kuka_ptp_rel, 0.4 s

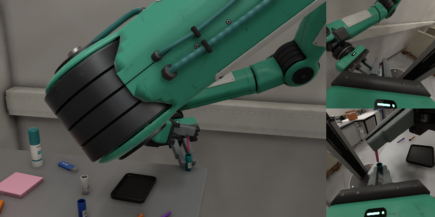R joints 20 18 -37 68 89 -96 73, 430 -71 21, -57 71 -42, 78 62 -1, 15. L joints 50 23 -90 78 -46 58 -104, 428 -61 106, -53 -78 -34, -83 56 0, 8. Torso joints 858. Camera 185 693 438, 35 -87 -33, -93 -37 0

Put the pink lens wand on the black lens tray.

R: GRIP(11.0)
L: PTP_REL {A1 4.39, A2 2.07, A3 -3.55, A4 4.30, A5 -5.13, A6 -4.46, A7 7.05}
L: GRIP(5.6)
